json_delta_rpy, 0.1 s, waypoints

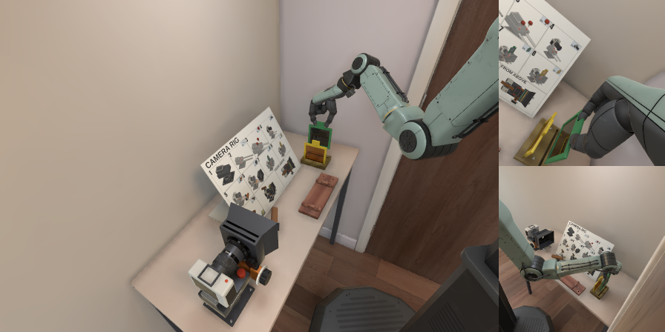R 612 151 196, 0 0 -100, 59 81 0, 15, tips 20 33 148, 20 80 150, 8 53 76, -13 50 68. Base. Camera -256 440 704, 78 3 -63, -4 -99 -10

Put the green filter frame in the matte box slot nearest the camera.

{"arm": {"position": {"x": -10.0, "y": 9.9, "z": 51.0}, "rotation": {"roll": 0.1, "pitch": 0.7, "yaw": 0.0}, "grip": 0.00, "thumb": {"thumb_x": 0.9, "thumb_y": 14.8, "thumb_z": -3.7}, "index": {"index_x": 2.0, "index_y": -15.0, "index_z": -4.0}, "middle": {"middle_x": 0.0, "middle_y": 0.4, "middle_z": -0.4}, "ring": {"ring_x": -1.0, "ring_y": 1.9, "ring_z": -0.6}}, "base": {"forward": -0.1, "left": 0.0, "turn_left": 0.1}}
